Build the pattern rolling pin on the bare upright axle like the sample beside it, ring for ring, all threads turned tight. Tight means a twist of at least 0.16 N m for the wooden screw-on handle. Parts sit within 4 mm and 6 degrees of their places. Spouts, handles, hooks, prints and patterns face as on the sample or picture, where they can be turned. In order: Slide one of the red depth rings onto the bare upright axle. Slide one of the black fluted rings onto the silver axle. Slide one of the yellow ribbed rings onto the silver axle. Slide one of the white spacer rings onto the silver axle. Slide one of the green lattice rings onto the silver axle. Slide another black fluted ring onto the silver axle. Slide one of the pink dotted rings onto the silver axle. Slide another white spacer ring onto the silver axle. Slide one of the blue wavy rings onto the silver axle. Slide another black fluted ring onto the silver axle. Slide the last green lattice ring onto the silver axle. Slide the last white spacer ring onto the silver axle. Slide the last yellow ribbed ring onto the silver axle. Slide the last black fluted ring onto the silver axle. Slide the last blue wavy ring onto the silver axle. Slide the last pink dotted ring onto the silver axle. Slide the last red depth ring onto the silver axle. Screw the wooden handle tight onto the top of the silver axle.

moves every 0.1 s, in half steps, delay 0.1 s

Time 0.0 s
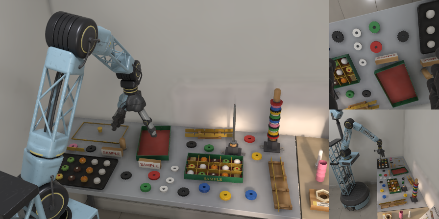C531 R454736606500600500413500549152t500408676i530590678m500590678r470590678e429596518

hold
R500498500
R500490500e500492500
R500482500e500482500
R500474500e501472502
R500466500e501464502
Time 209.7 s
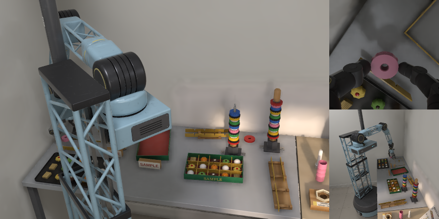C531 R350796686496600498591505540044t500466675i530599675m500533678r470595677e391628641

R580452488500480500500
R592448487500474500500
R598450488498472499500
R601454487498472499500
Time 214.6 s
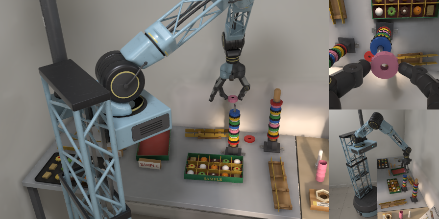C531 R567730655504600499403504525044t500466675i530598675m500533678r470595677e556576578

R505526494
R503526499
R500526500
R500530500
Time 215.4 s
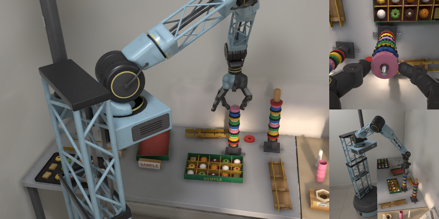C531 R569742653504600499403504524044t500466675i530598675m500533678r470595677e559584580

hold
hold
hold
Rt500505499i500499500m500491498
Rt500502500m500497500
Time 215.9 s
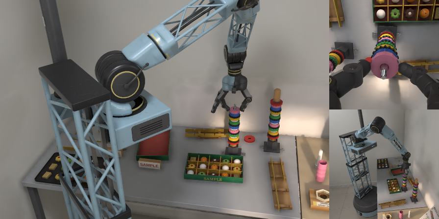C531 R569744653504600499403504524044t500465676i530597675m500533678r470595677e559585581

Rt500499500i500501500m500501500
Ri500501500
Rt500499500m500501500
Rt500499500
Rt500499500m500501500
R500498500t500494500i500503498m500505500r500504498
R500494500t500492500i500513492m500506500r500516491
R498490499t500494500i500519487r500518489
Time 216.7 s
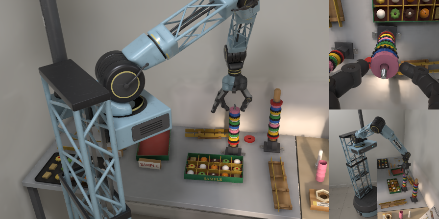C531 R569744653504600499403504524052t500462676i530600674m500537678r470597676e559585581

R499486502i500519487r500518489
R502488510i500514490r500515489
R507496523i500508493r500511491
R517510541500498500500i500504496r500507494
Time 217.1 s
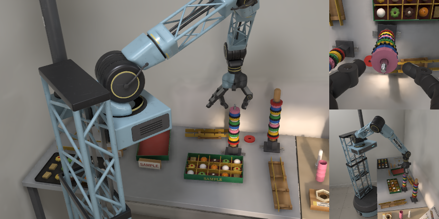C531 R569741655504600499403504524060t500457676i530622660m500541678r470618662e559584580

R527522556499494502500t500502500i500502498m500499500r500505496
R536542561501488503500t500501500
R544562558501482503500t500503500i500504497m500495500r500499501
R547576550503478503500t500501500i500504496m500499500r500499500
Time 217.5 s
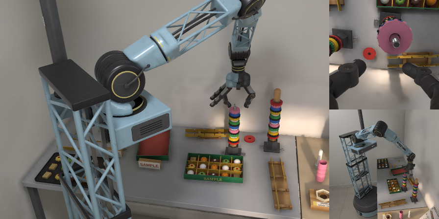C531 R575748667502600499402502517058t500458676i530621660m500540678r470625657e561594585

R544584542502474505500
R543588535502472505500t500504499i500501499m500495499r500499500e520618514
R541590530502472505500t500501500i500501499m500499500r500502499e514620513
R539594525501474503500t500501500m500498500r500501500e502614519
